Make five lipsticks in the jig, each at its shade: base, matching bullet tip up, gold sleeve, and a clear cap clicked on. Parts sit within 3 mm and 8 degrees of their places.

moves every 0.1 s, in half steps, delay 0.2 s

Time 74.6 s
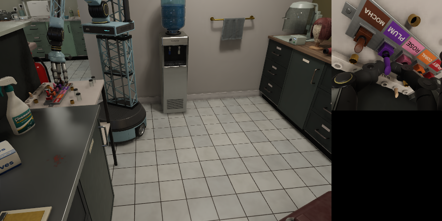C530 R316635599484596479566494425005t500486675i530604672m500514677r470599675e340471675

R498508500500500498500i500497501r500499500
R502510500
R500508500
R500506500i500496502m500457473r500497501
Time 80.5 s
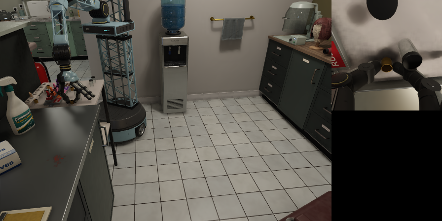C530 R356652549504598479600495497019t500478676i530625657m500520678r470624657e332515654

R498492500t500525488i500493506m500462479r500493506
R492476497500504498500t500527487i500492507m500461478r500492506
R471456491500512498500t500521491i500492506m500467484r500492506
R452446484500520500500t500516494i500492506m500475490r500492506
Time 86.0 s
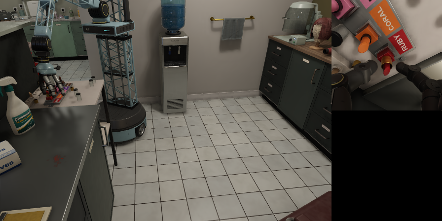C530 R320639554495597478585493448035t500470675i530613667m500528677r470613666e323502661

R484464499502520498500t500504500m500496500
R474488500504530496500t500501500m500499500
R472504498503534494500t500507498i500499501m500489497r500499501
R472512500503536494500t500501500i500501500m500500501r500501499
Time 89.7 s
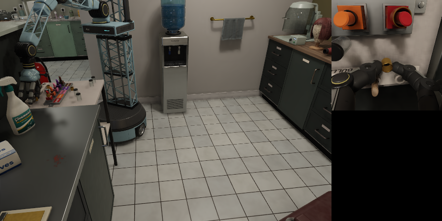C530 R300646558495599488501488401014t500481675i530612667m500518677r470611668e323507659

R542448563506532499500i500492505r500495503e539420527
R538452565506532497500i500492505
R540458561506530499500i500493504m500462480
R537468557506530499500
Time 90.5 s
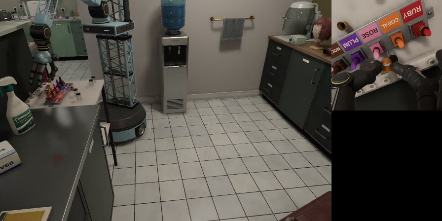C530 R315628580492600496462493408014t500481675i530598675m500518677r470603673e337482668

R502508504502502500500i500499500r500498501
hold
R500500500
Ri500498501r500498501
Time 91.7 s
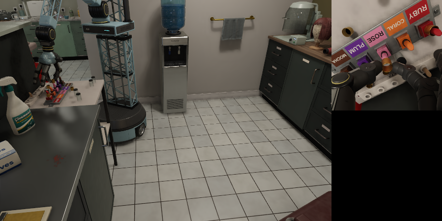C530 R318632584491599493456490411014t500481675i530595677m500518677r470599675e341480668

R500522500
R500514500
R500508500
R500506500
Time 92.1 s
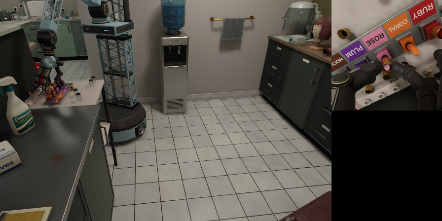C530 R318638584491599494456490411014t500481675i530595677m500518677r470599675e341484666

R500506500
R500506502
R500510502
R500518500
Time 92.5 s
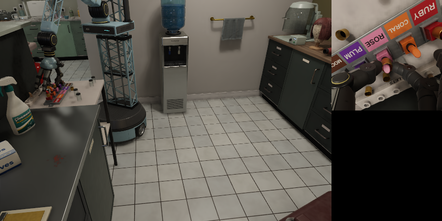C530 R318639584491599493456490411014t500481675i530595677m500518677r470599675e341485665

R500520498
R500520500
R500522500
R500526498
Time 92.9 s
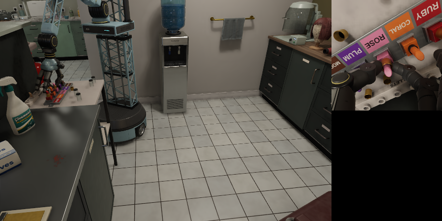C530 R318642584491599493456490411014t500481675i530595677m500518677r470599675e341487664

R500524498t500524489m500460478r500499500
Rt500526488
Rt500526487m500459477r500499500
Rt500527487r500498501
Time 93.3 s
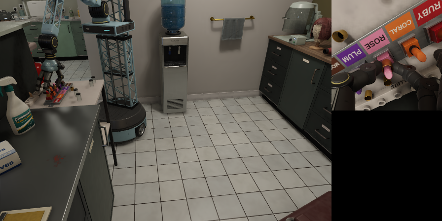C530 R318643584491599493456490411014t500481674i530594677m500518677r470598675e340488664

R500520498t500521491m500467484
R500514500t500507498m500488496r500499500
R500508498t500499500m500500501r500501499
R500504498
R500502498t500499500m500501500
R500498500t500499500r500501500
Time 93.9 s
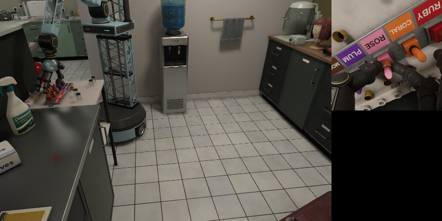C530 R318643584491599493456490411017t500479674i530594677m500520678r470597675e341488664

R500496500t500497500m500502499
R500496500t500492500i500510495m500507499r500509495
R500492500t500489501i500517491m500509500r500516490
R500480500t500492501i500519489m500507500r500516490
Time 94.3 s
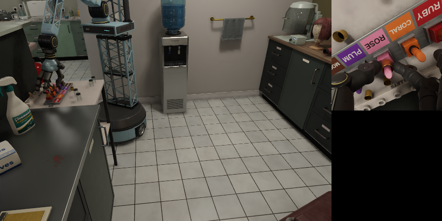C530 R318643584491599493456490411021t500478675i530595677m500522678r470598675e341487664

R500466500t500496501i500516489m500503501r500515490
R500450502i500512491r500511492
R507444505500498500500t500501500i500512490r500510492
R521452514502492504500t500500501i500508493m500499500
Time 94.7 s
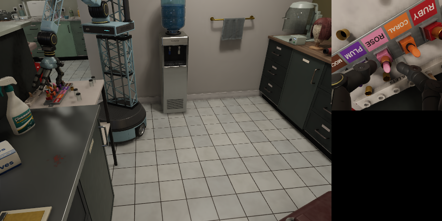C530 R318637584491599493456490411036t500469676i530615665m500529678r470616664e341485666

R539472529507484507500t500506498i500502498m500490497r500502499
R558498539509478509500t500501500i500502498m500498500r500502498
R566522546511474511500t500503499i500501500m500496499r500501500
R564544546511476513500t500510498i500496504m500487496r500496504
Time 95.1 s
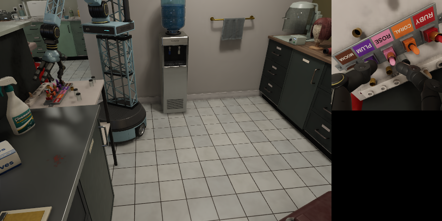C530 R325629589487599495466491406028t500472675i530623658m500524677r470624658e348476670

R558558541509478511500t500500501i500501500m500499500r500501499
R543562528505484508500m500504502
R524556518503490506500
R511540509i500502498
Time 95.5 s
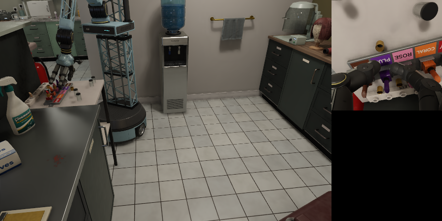C530 R337640598480598498482495402023t500475675i530623659m500521677r470623658e360479668

R504524504m500502500
R500510502
Ri500502498
R500500500i500503497
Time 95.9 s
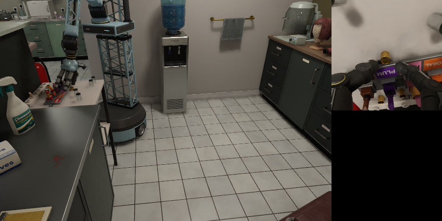C530 R338646599479598498484495401030t500472676i530623659m500526678r470625657e363483665

hold
R498502500
R498510500
R498518500
R500524500
R500524502t500502500i500502498m500498500
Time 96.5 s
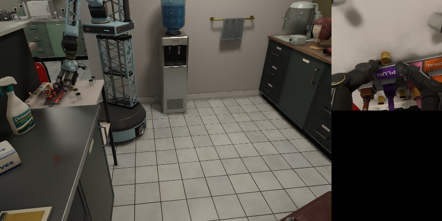C530 R338647599479598498484495401030t500472676i530622659m500526678r470625657e363484665

R500518500t500505500m500495500
R500508500m500492500
R500504500t500505500m500495500
Rt500505500m500495500
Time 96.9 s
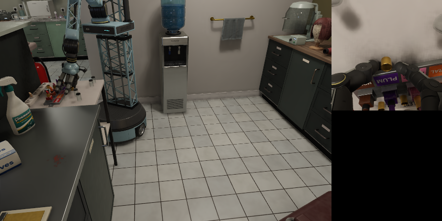C530 R338652599479598499484495401026t500474676i530622660m500523678r470625657e363487663

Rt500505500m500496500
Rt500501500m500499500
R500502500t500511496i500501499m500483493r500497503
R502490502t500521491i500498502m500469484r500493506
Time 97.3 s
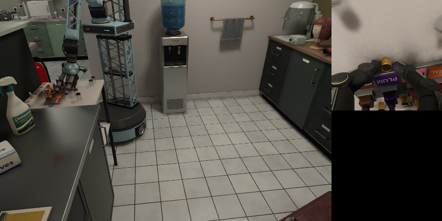C530 R338652599479598499484495401019t500477676i530621660m500519678r470625657e363487663

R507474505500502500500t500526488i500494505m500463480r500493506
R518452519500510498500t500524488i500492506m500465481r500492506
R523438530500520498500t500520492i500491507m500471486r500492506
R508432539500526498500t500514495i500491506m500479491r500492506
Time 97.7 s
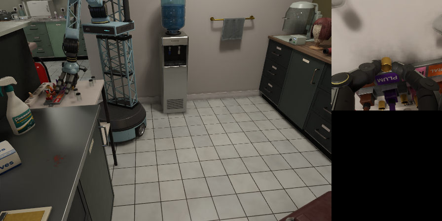C530 R339650599479598499483495402015t500479675i530619662m500517677r470620661e364485664

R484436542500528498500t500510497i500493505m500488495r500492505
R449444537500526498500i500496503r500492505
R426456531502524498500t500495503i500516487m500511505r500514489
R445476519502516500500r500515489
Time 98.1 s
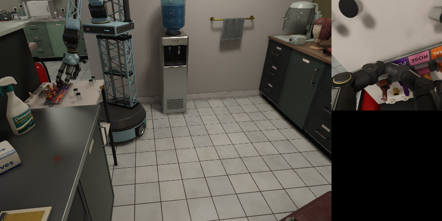C530 R341636607480598501467495406000t500487673i530608670m500505673r470611668e365474672

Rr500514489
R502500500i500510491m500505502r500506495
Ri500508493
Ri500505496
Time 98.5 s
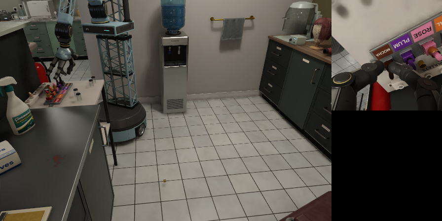C530 R330630611481598504456495410008t500483675i530619662m500514677r470622659e360469675

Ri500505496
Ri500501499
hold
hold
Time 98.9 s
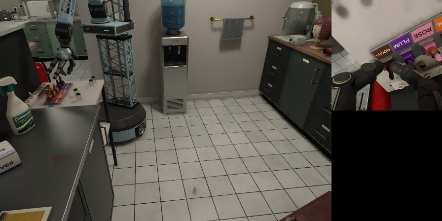C530 R330630611481598504456495410010t500482676i530624657m500516678r470625657e360469675

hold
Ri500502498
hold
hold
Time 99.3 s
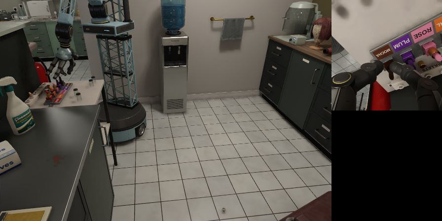C530 R330630611481598504456495410010t500482676i530623658m500516678r470625657e360469675

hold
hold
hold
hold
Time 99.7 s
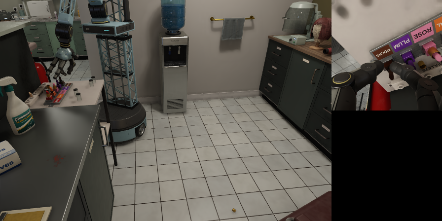C530 R330630611481598504456495410010t500482676i530623659m500516678r470625657e360469675

hold
hold
hold
hold
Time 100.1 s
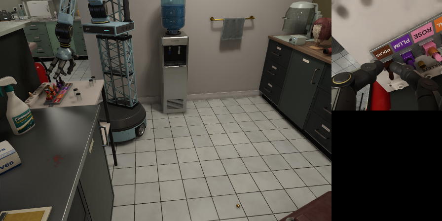C530 R330630611481598504456495410010t500482676i530623659m500516678r470625657e360469675

hold
hold
hold
hold
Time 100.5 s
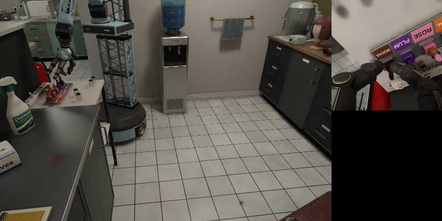C530 R330630611481598504456495410010t500482676i530623659m500516678r470625657e360469675

hold
hold
hold
hold
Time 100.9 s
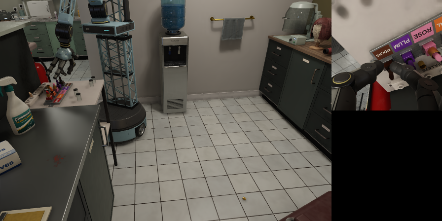C530 R330630611481598504456495410010t500482676i530623659m500516678r470625657e360469675

hold
hold
hold
hold
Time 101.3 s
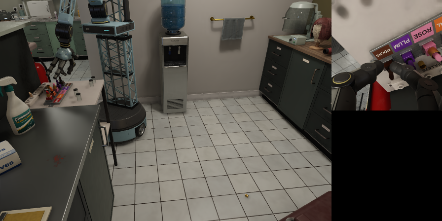C530 R330630611481598504456495410010t500482676i530623659m500516678r470625657e360469675

hold
hold
hold
hold
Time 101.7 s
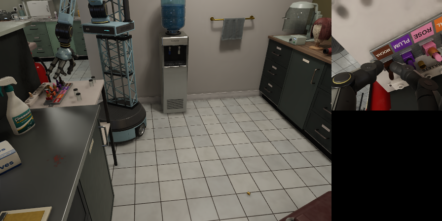C530 R330630611481598504456495410010t500482676i530623659m500516678r470625657e360469675

hold
hold
hold
hold
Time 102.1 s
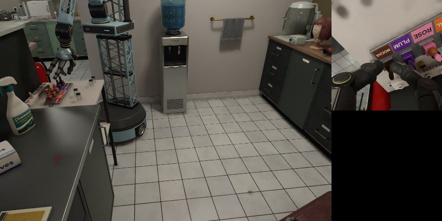C530 R330630611481598504456495410010t500482676i530623659m500516678r470625657e360469675

hold
hold
hold
hold
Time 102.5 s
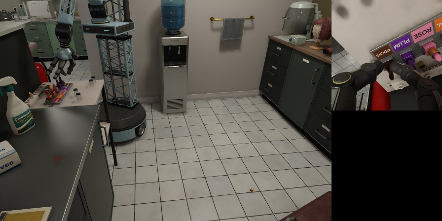C530 R330630611481598504456495410010t500482676i530623659m500516678r470625657e360469675

hold
hold
hold
hold
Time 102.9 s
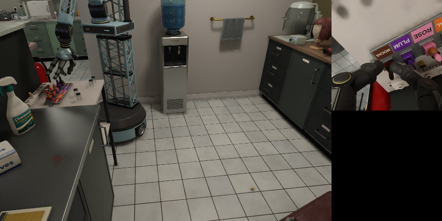C530 R330630611481598504456495410010t500482676i530623659m500516678r470625657e360469675

hold
hold
hold
hold
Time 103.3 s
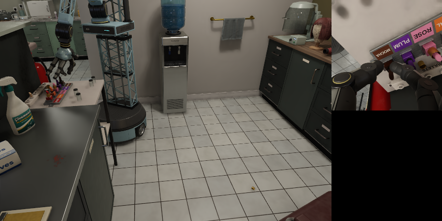C530 R330630611481598504456495410010t500482676i530623659m500516678r470625657e360469675

hold
hold
hold
hold
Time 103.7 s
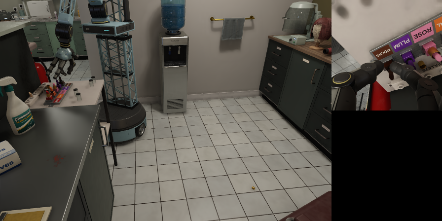C530 R330630611481598504456495410010t500482676i530623659m500516678r470625657e360469675

R500484500
R502470502
R515460509498498496500
R532458517497496492500t500498500m500502500
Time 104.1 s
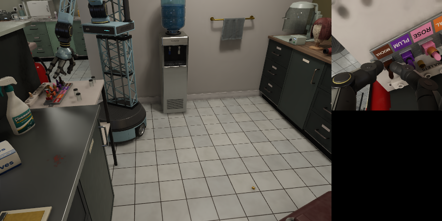C530 R331628611481598504456495410010t500482676i530623659m500516678r470625657e360468676

R551452530497492490500t500494500m500506500
R568448538497490486500t500491500m500509500
R578446543497488484500t500489500m500511500
R578448543497488484500t500488500m500512500
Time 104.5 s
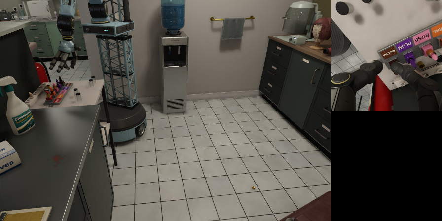C530 R339619615486599501460495408016t500479676i530623659m500519678r470625657e359460683

R580450543497488484500t500487500m500512500
R582450545497490484500t500487500m500512500
R580450545498490482500t500487500m500512500
R580452545498490482500t500487500m500512500
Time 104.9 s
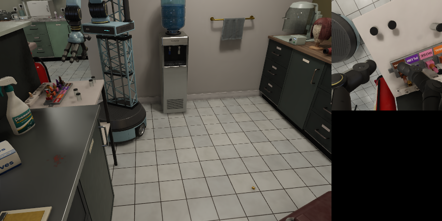C530 R356608624497600497468496405043t500466676i530623659m500532678r470625657e358448696

R580454543499490484500t500487500m500512500
R582452543499490484500t500487500m500512500
R582452543501490484500t500487500m500512500
R582452543501490486500t500488500m500512500
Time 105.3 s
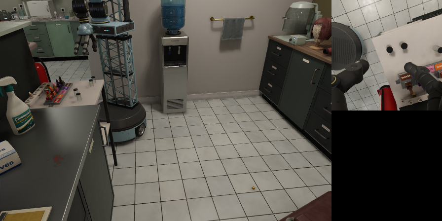C530 R374598633508600495474497403071t500452676i530623659m500546678r470625657e357440709

R584454543501490486500t500488500m500512500
R584452545499492486500t500487500m500512500
R582452543499492486500t500487500m500512500
R580452543501492486500t500486500m500512500
